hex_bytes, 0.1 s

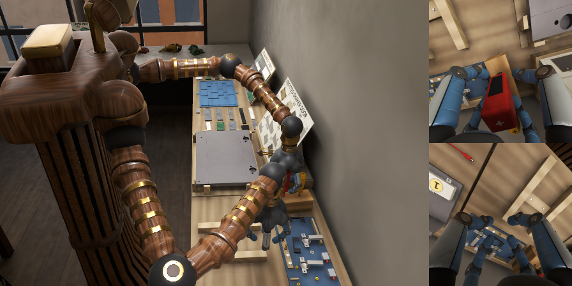R 168 926 759, 0 100 1, 14 0 99, 50, tips 0 -35 179, 35 0 179, 0 35 179, -34 0 179. L 284 942 1057, 0 100 0, -53 0 85, 76, tips 0 48 179, 47 0 179, 0 -48 178, -47 0 179. Base. Camera 1097, 0 57 82, 100 1 0

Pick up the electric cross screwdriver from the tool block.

800800800800800800BF08008008008008008008008008008008008008038008338008008009C2800800800800800800800800800800800800800800800
